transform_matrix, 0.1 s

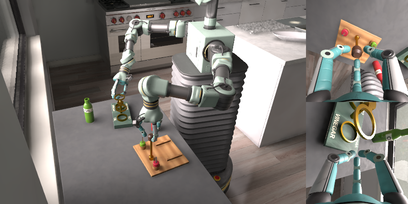R 578 26 60, 43 63 -64, 90 -22 39, 9, tips 0 -12 146, 11 6 147, -11 6 147. L 459 513 153, 0 0 -100, 93 -37 0, 39, tips 0 27 147, 24 -14 147, -24 -13 147. Base. Camera 623 1353 880, -17 -82 -55, -98 20 0
right matrix: -0.105 0.897 0.430 0.578 0.742 -0.217 0.634 0.026 0.662 0.386 -0.643 0.060; gripper: 0.009; thumb: 0.000 -0.012 0.146; index: 0.011 0.006 0.147; middle: -0.011 0.006 0.147
left matrix: 0.373 0.928 -0.002 0.459 0.928 -0.373 0.000 0.513 -0.001 -0.002 -1.000 0.153; gripper: 0.039; thumb: 0.000 0.027 0.147; index: 0.024 -0.014 0.147; middle: -0.024 -0.013 0.147
base: 0.000 0.000 0.000

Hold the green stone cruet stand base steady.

right matrix: -0.105 0.897 0.430 0.578 0.742 -0.217 0.634 0.026 0.662 0.385 -0.643 0.060; thumb: 0.000 -0.012 0.147
left matrix: 0.373 0.928 0.000 0.459 0.928 -0.373 0.000 0.513 0.000 0.000 -1.000 0.144; gripper: 0.028; thumb: 0.000 0.020 0.145; index: 0.016 -0.010 0.144; middle: -0.016 -0.009 0.144
